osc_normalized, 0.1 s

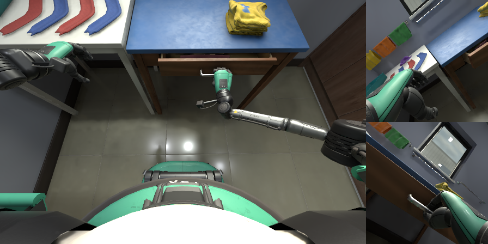R 605 -155 657, 76 1 -65, 65 0 76, 0, tips 15 49 121, 17 56 125, 5 45 122, -12 51 119, -27 61 109. L 497 331 819, 25 -5 -97, -97 0 -25, 68, tips 15 -5 124, 21 -88 125, 4 -88 126, -13 -88 122, -27 -89 109. Base. Head 0 56. Camera 163 0 1178, 36 0 -93, 0 -100 0

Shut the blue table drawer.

[0.025, -0.001, 0.000, -0.001, -0.004, -0.004, 1.00, 0.000, 0.000, 0.000, 0.000, 0.000, 0.000, 0.000, 0.000, 0.000, 0.000, 0.000, 0.000, 0.000, 0.000, 0.000, 0.000, 0.000, 0.000, 0.000, 0.000, 0.000, -0.43, 0.000, 0.000, 0.000, 0.000, 0.000, 0.000, 0.000, 0.000, 0.000, 0.000, 0.000, 0.000, 0.000, 0.000, 0.000, 0.000, 0.000, 0.000, 0.000, 0.000]
